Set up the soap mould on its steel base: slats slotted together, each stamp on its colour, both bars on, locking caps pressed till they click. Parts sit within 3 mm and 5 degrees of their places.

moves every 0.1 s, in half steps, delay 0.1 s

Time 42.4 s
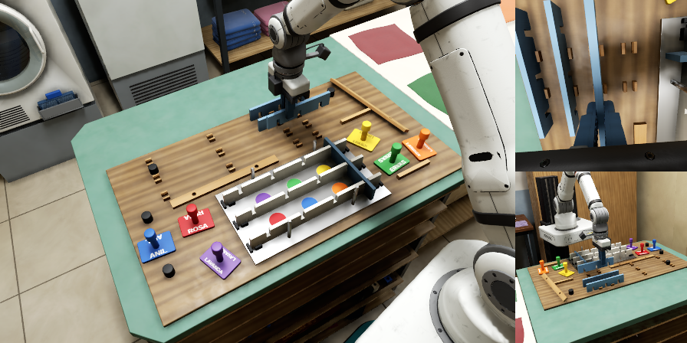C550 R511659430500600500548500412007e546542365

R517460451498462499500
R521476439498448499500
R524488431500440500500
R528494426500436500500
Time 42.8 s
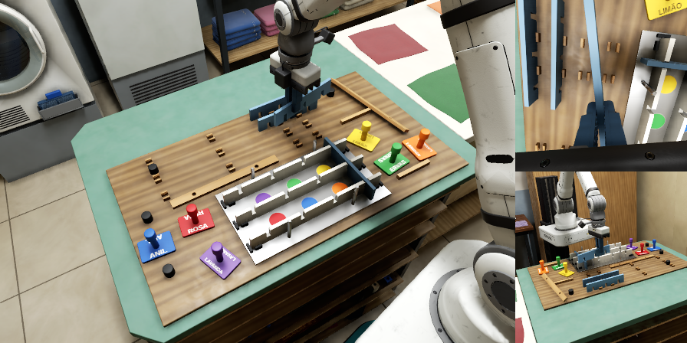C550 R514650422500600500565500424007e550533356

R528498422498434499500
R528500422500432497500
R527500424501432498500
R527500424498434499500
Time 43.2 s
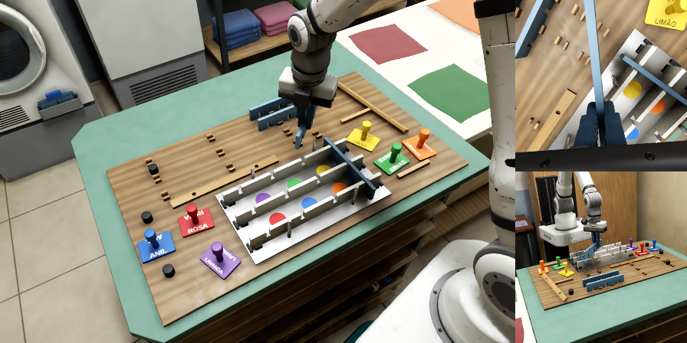C550 R520649404500600500595500469007e554525345

R528502422498434499500
R529504425498434499500
R524510431500438500500
R522518442500446500500
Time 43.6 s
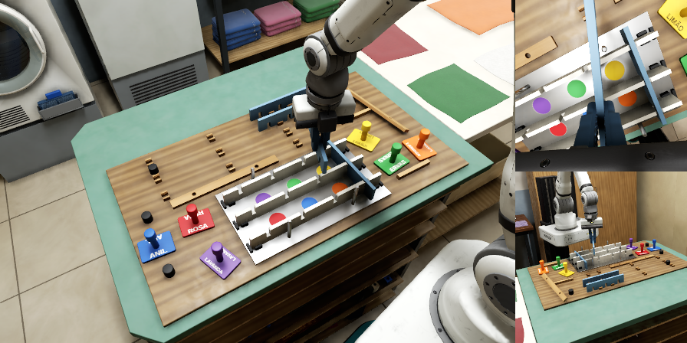C550 R526649388500600500598500518007e559520335

R517528456500462500500
R510536468498478499500
R505532482498490499500
R503524492
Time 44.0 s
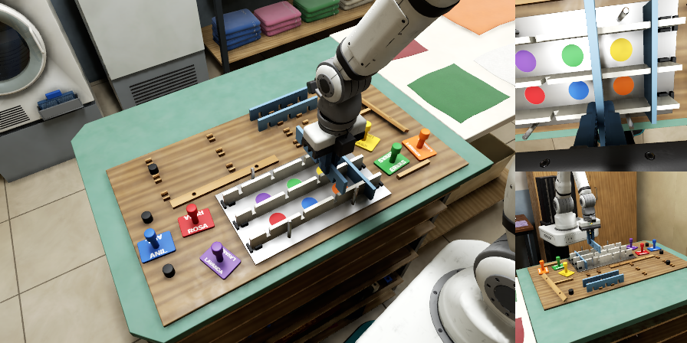C550 R530654378500600500589500545007e559519333

R501514498
R500508500
hold
hold
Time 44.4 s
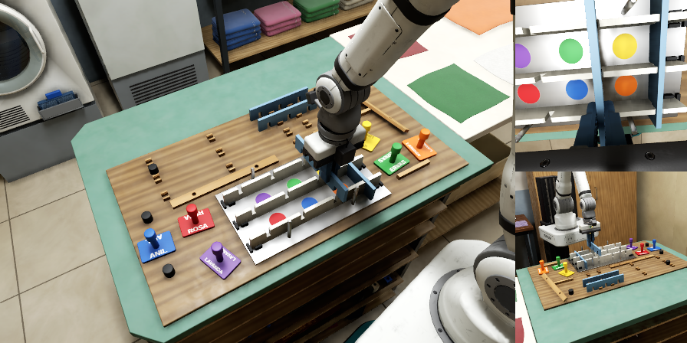C550 R530659376500600500588500548007e557520336

hold
R500506500
R500514500
R500518500
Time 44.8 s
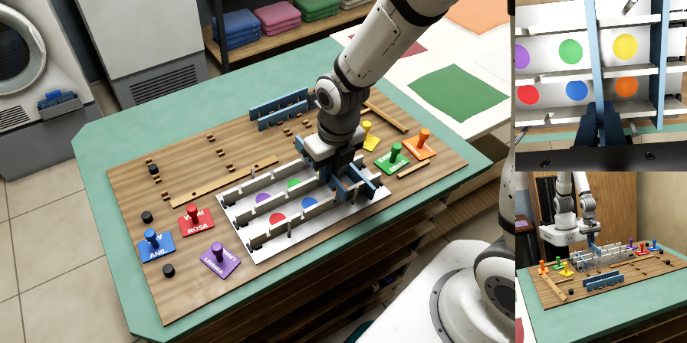C550 R530660377500600500588500548007e557521336

R500520500
R500528500
R500538500
R500542500
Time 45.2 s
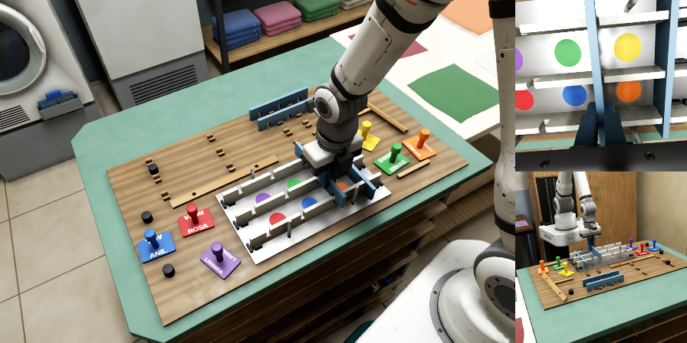C550 R530665377500600500588500547007e554523340

R501538498
R501524498
hold
hold
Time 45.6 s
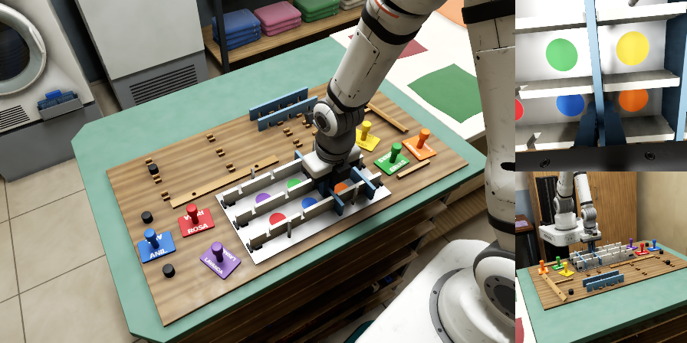C550 R530672376500600500588500547007e550527346

R500500500500500500515
hold
hold
R500500500
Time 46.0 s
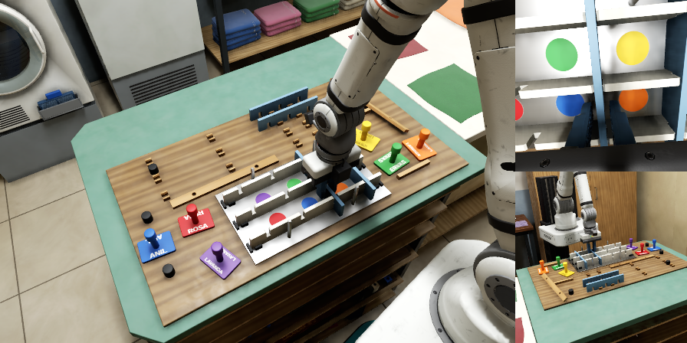C550 R530672376500600500588500547022e550527346

R500494500
R500468500
R500438503500502500506
R496424512502506501500
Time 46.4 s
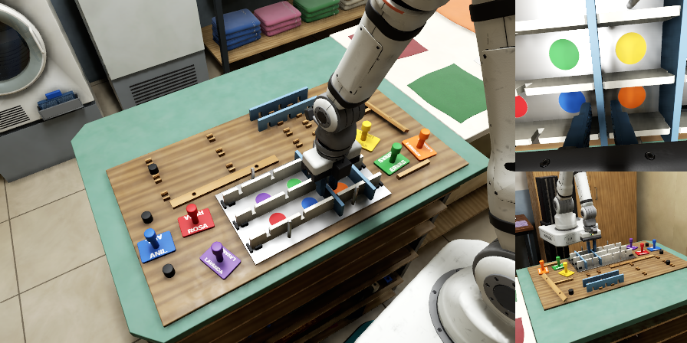C550 R530667377500600500588500547022e552525344

R489428529500514500500
R478448555500530500500
R469470576500546500500
R464488589500556500500
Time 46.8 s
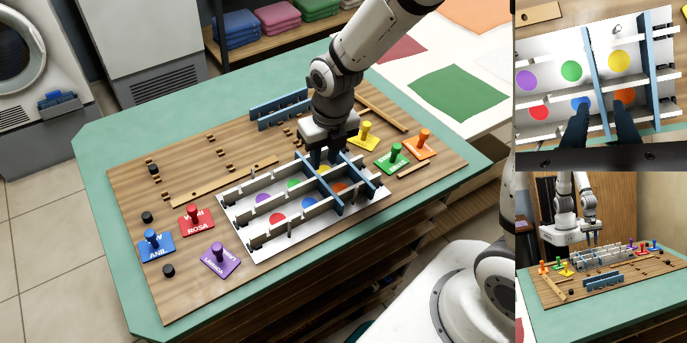C550 R527654385500600500595500532028e557520336

R462496596500558500500
R461500597500560500500
R461500597500560500500
R461500597500560500500
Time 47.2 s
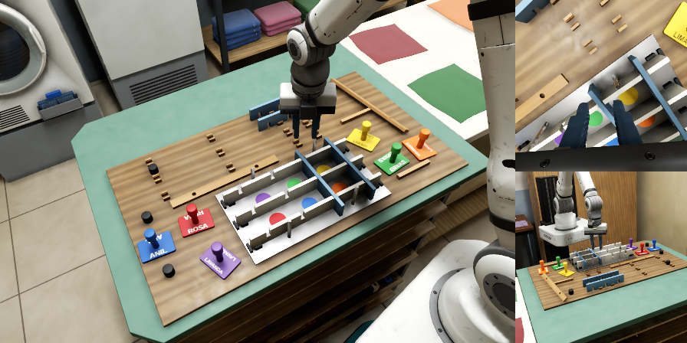C550 R518653405501600500599499489028e553527347

R461500597502560501500
R461500597502560501500
R461498597502558501500
R461500597502558501500
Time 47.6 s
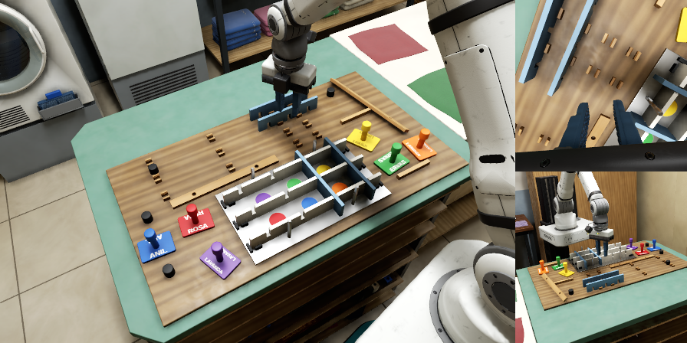C550 R510653426501600499585499447028e547537360

R462502596502560501500
R466512586502556501500
R471524572502546501500
R479538551502528501500
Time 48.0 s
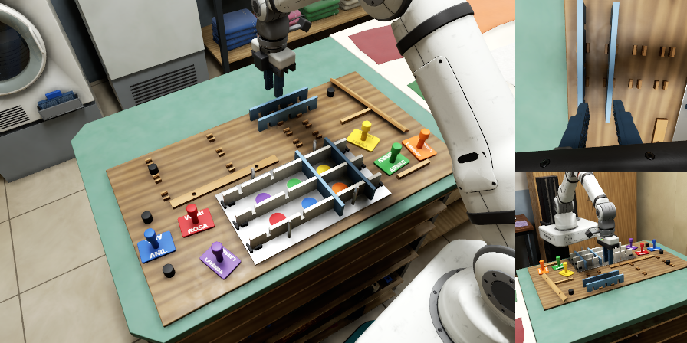C550 R502655446501600499556499417028e542552371

R488544531502512501500
R496536512502504501500
R499522502
R498510499
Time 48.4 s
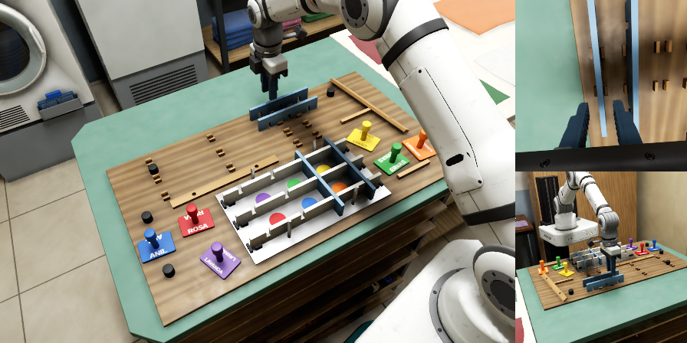C550 R500663452500600500547500412028e539562378

hold
R500500500
hold
R501502498
R500522497
R497542498
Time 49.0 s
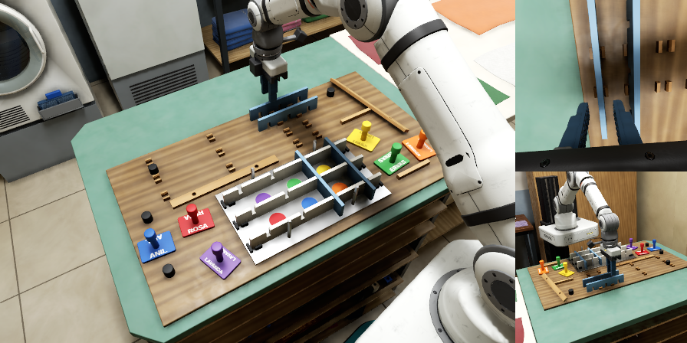C550 R500664452500600500547500412028e539563378

R496546499
R498536499
R501520498
R503512500500500500472
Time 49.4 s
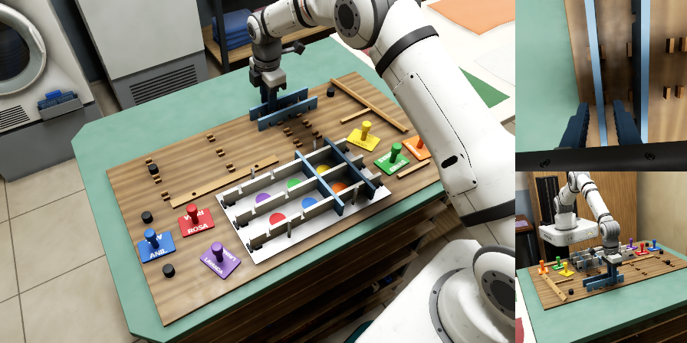C550 R499673451500600500547500412028e538567380

R502506501
hold
hold
hold
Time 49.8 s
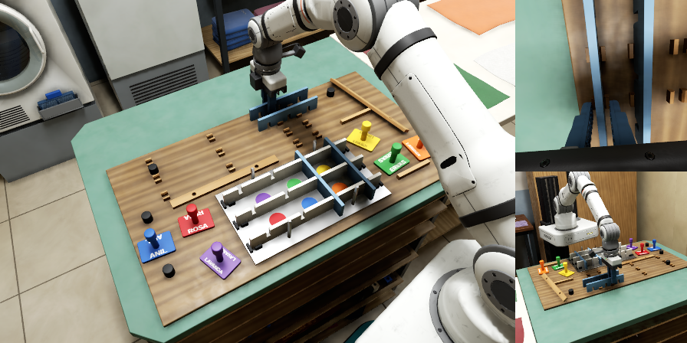C550 R500675451500600500547500412015e538568380

hold
R500496500
R500472500
R501442498
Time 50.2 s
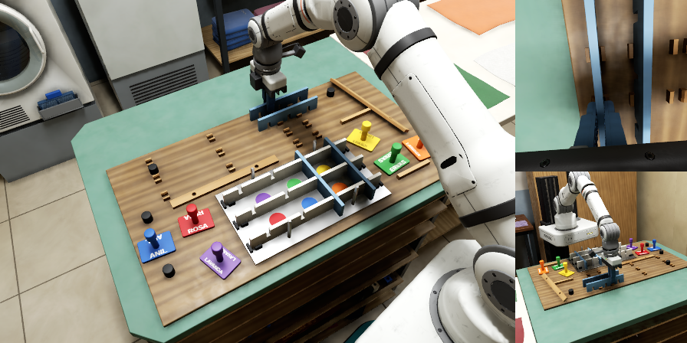C550 R500674451500600500547500412007e538568380

R501414496
R501400491500498500500
R504412471500486500500
R509436443498470499500
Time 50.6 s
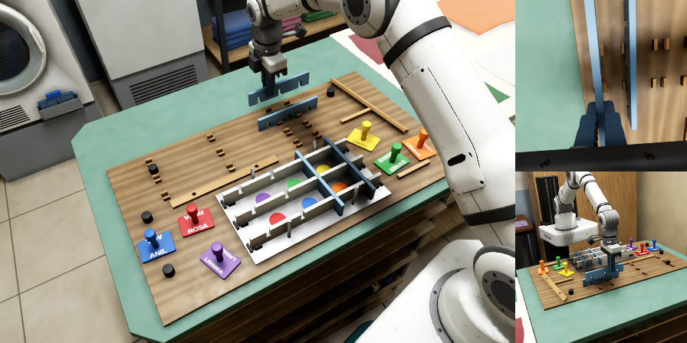C550 R500658451500600500548500412007e540559376

R513464416498456499500
R516484398500446500500
R517494389500440500500
R518496388498440499500
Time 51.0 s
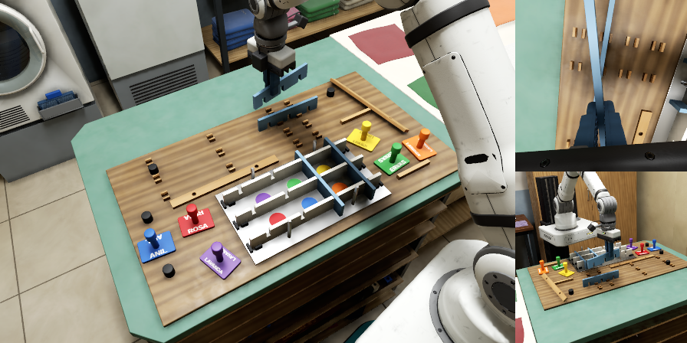C550 R502649434500600500572500430007e543543364

R518500388498440499500
R515502388498440499500
R515500388498440499500
R518498388501440498500
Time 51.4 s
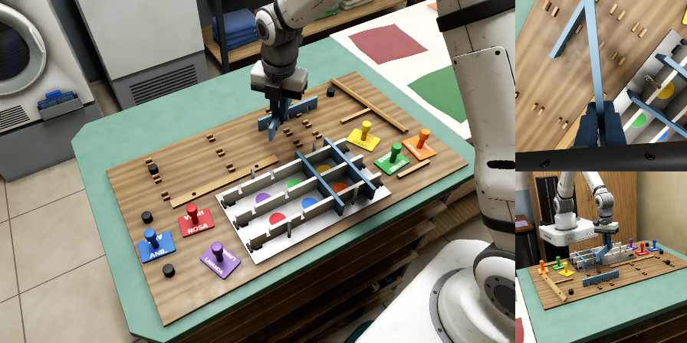C550 R505649410500600500595500469007e547531350

R518500388500440500500
R517500389498440499500
R516504391498440499500
R515512396498444499500
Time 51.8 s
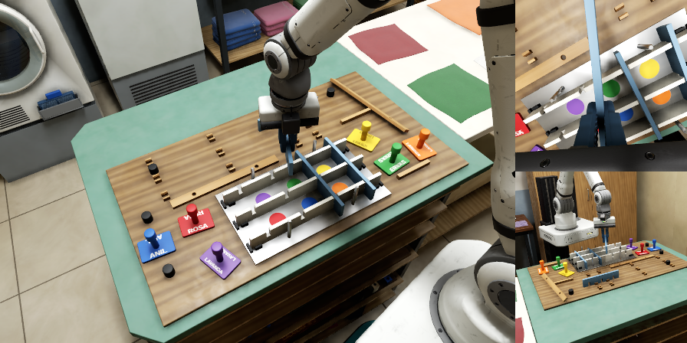C550 R509649386500600501599500514007e551522336

R513526416498456499500
R509538443500470500500
R504538471500486500500
R501530488
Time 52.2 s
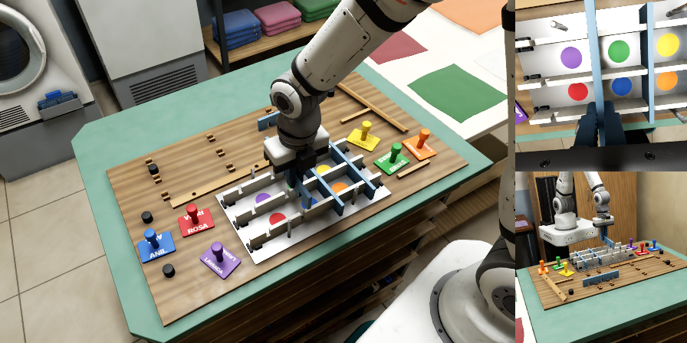C550 R512653369500600500590500544007e551520329

R501518498
R500510500
hold
hold
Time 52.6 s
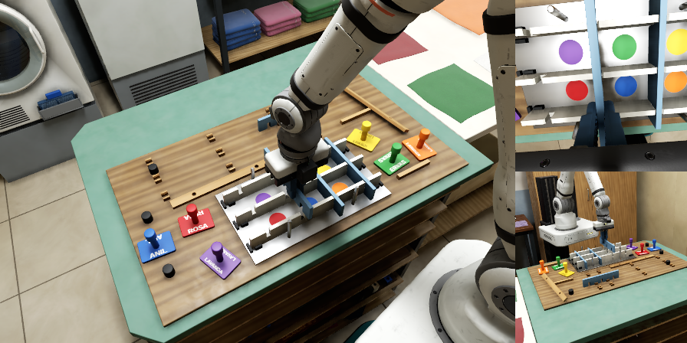C550 R512659367500600500588500547007e548521331

hold
R502506501
R502512501
R500516500
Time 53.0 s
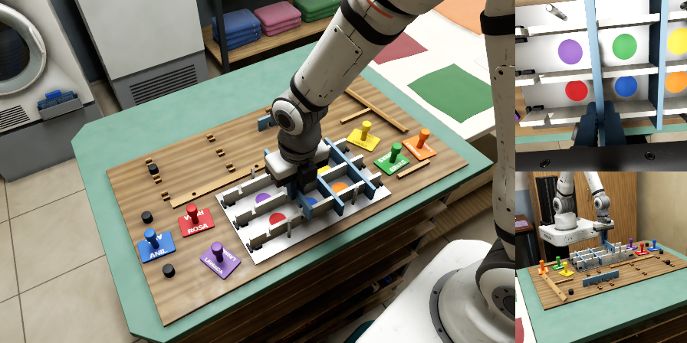C550 R512660367500600500588500547007e548522332

R499520502500498500500
R500530500
R500538500
R500540500
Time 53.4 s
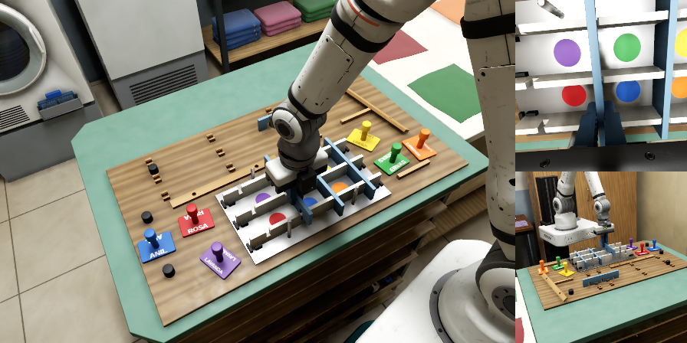C550 R512665367500600500588500548007e545524335

R500538500
R500524500
R500508500
hold
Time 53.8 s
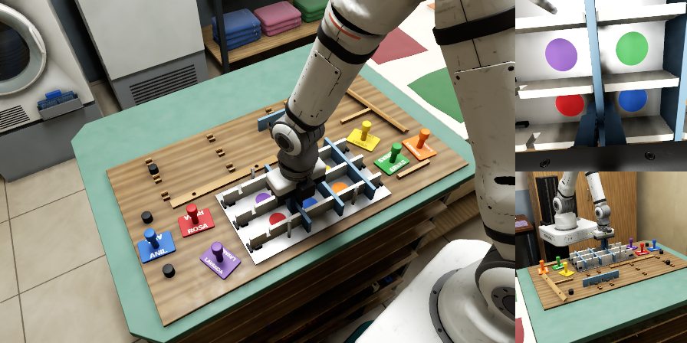C550 R512672367501600500588499548007e540528339

hold
R500500500500500500515
hold
hold
hold
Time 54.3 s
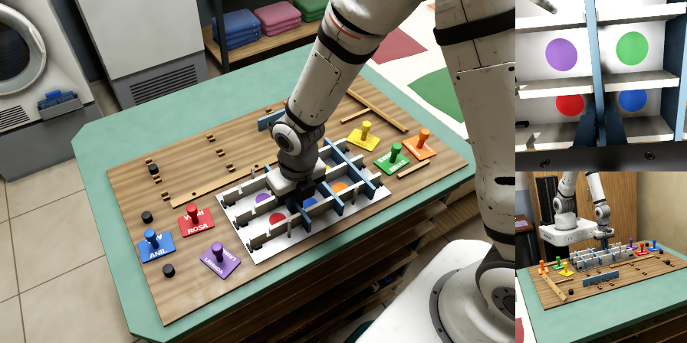C550 R512672367501600500588500548013e540528339

R500500500
hold
R500482500
R500448500
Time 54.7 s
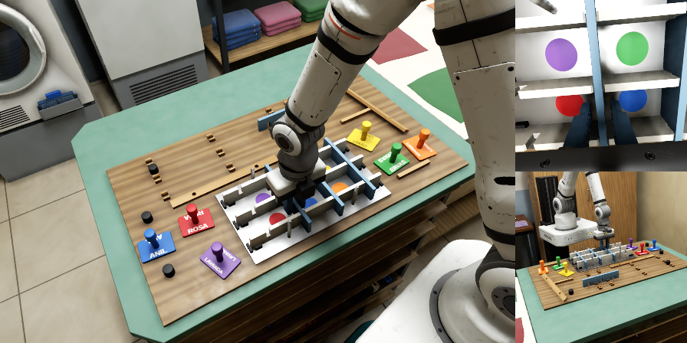C550 R512672367501600500588499548022e540528339

R501424508500506500506
R500422524500514500500
R496440551500528500500
R493464576500544500500
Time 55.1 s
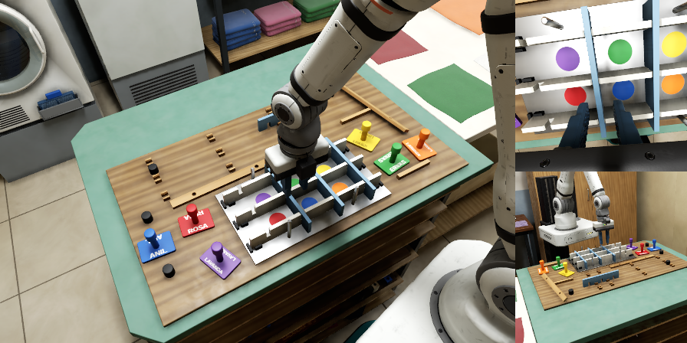C550 R512657370500600500591500541028e548522332

R492482595500558500500
R491494606500566500500
R490498611500568500500
R490500611500568500500
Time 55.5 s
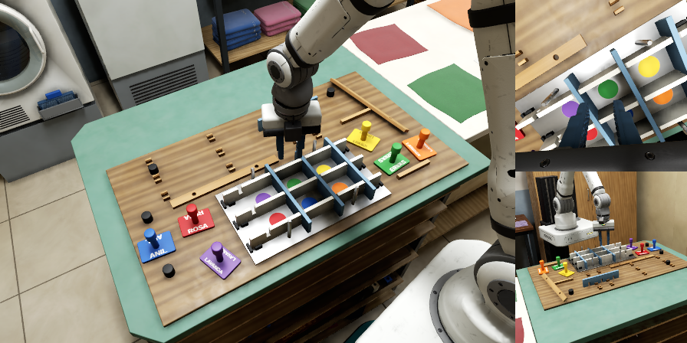C550 R510653391500600500600500499028e549524340

R490500611502570501500
R492500612502570501500
R492500612502568501500
R490500611500568500500
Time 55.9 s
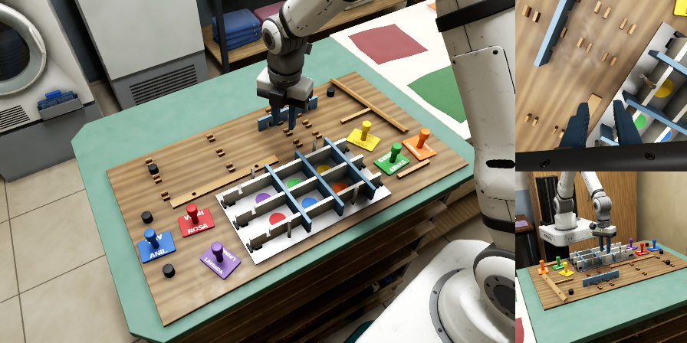C550 R508653415500600499586500449028e546533353

R491506604500566500500
R491516592502560501500
R494528571502544501500
R497542547502526501500
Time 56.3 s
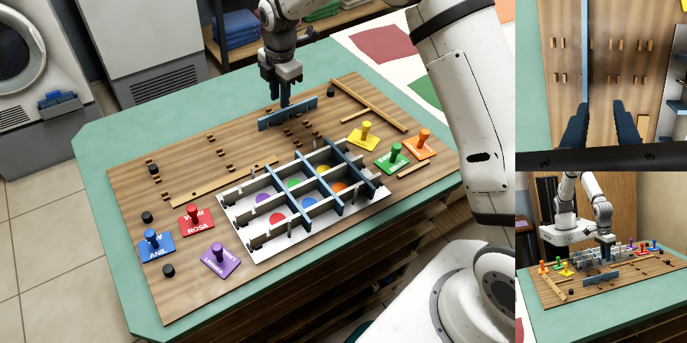C550 R506656436500600499554499416028e544545366

R498544523
R499532509503502500500
R499516502
R498506499
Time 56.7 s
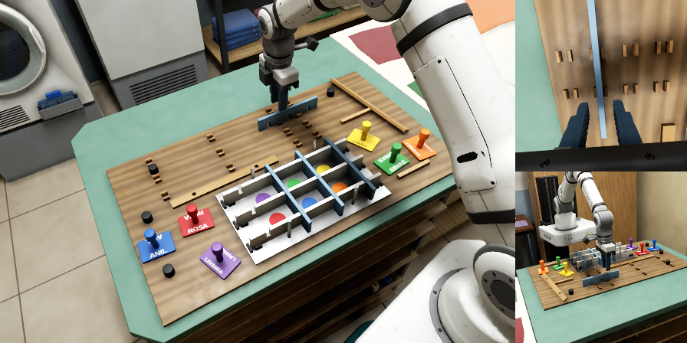C550 R506664441500600500547500412028e542552372

R501502498500500500500
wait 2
R500498500
hold
R500498500
R500498500
hold
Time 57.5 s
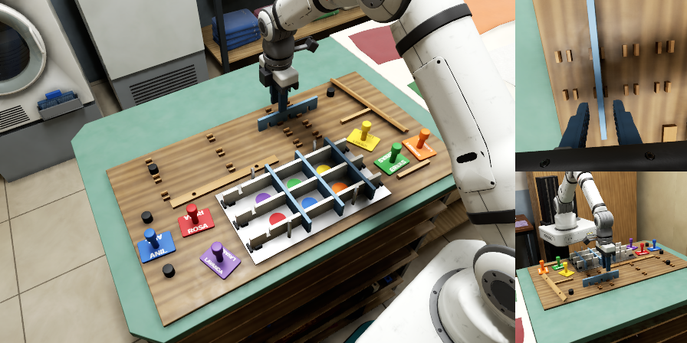C550 R506664441500600500547500412028e542553372

hold
R498522499
R497542498
R497546498
R497534500
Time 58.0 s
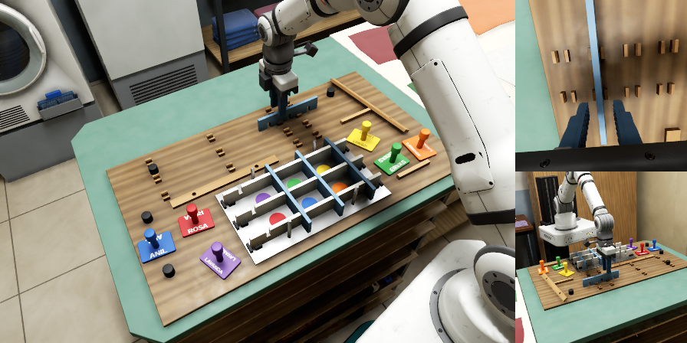C550 R506668441500600500547500412028e541555374

R500522500
R500514500500500500472
hold
hold
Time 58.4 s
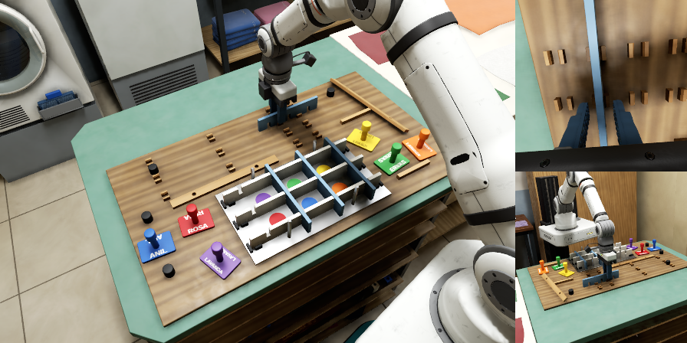C550 R505674441500600500547500412028e540558375

hold
hold
hold
R500496500
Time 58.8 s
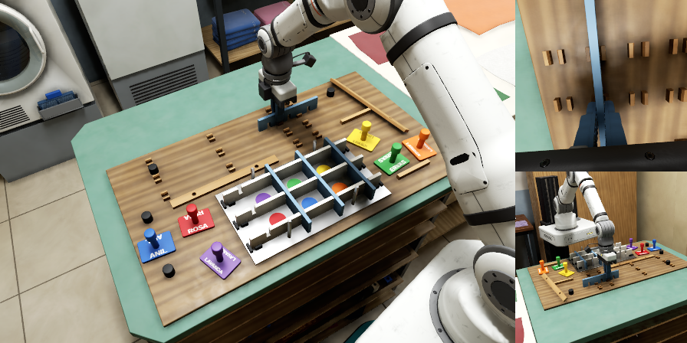C550 R505674441500600500547500412007e540558375

R500472500
R501442498
R502414497
R501402491500498500500
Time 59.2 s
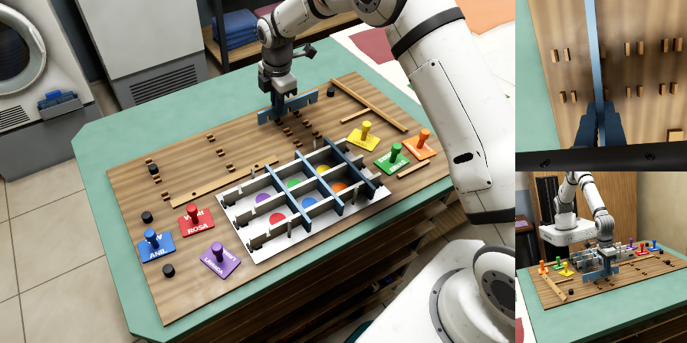C550 R505666441500600500547500412007e541555374

R496414470500486500500
R493436444500472500500
R488464416500456500500
R486484399498444499500
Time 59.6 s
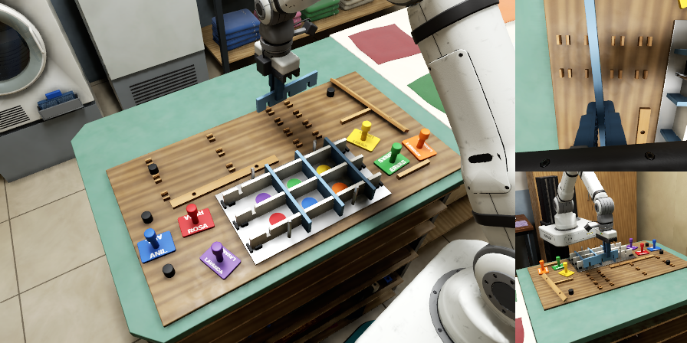C550 R504650433500600501560501420007e544543365

R485496389498440499500
R485498389498440499500
R486498388498440499500
R486500388498440499500
